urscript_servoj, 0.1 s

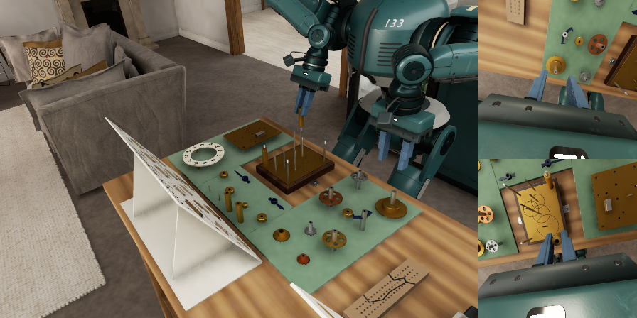R joints 128 19 -116 131 -91 65 -70, 347 -50 151, 36 0 -93, -1 -100 0, 15. L joints 127 63 -121 117 -75 85 -132, 395 288 172, 0 0 -100, 0 -100 0, 38. Torso joints 349. Base. Camera 976 634 621, -42 -72 -56, -82 56 -10
servoj([2.2311, 0.3236, -2.0250, 2.2950, -1.5925, 1.1259, -1.2228]) # right
rq_move(221) # right
servoj([2.2128, 1.1069, -2.1180, 2.0355, -1.3093, 1.4813, -2.2985]) # left
rq_move(168) # left
set_torso([0.349])
set_base([0.000, 0.000, 0.0000])

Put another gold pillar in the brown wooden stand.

servoj([2.2234, 0.3194, -2.0314, 2.2959, -1.6058, 1.1227, -1.2142]) # right
rq_move(254) # right
set_base([0.000, 0.000, 0.0001])
